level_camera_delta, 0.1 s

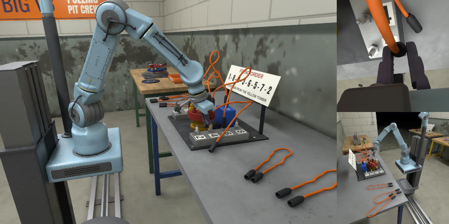R 139 325 832, 30 95 6, 26 -3 -96, 18. Base. Camera 1297, -1 33 94, 100 3 0

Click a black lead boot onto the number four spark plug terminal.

R493488534507501475482 B500500500
